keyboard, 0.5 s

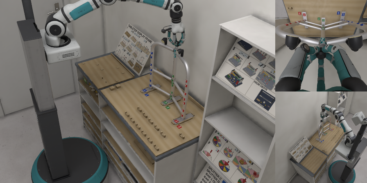R 260 995 1828, 11 99 1, 39 -6 92, 22, tips 0 -18 145, 17 -6 145, 11 15 146, -12 16 146, -18 -6 146. Base. Camera 1488, 0 60 80, 100 -1 0

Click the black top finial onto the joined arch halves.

> f1 x2
